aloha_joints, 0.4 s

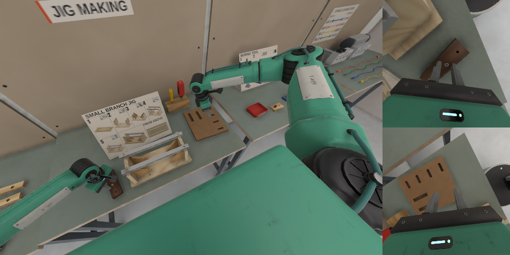R joints 94 49 -114 98 82 -87 -19, 568 -358 217, -11 -32 -94, -94 35 0, 38. L joints 43 52 -75 107 -124 76 -79, 473 263 48, 0 -1 -100, -71 71 -1, 26. Torso joints 762. Base. Camera 124 -33 766, 55 -27 -79, -43 -90 0
[0.756, 0.901, -1.317, 1.872, -2.165, 1.333, -1.381, 0.23, 1.636, 0.851, -1.995, 1.718, 1.433, -1.517, -0.328, 0.35, 0.762, 0.000, 0.000, 0.000]

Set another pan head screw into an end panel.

[0.748, 0.894, -1.322, 1.856, -2.173, 1.319, -1.384, 0.00, 1.636, 0.850, -1.995, 1.718, 1.433, -1.517, -0.328, 0.35, 0.762, 0.000, 0.000, 0.000]
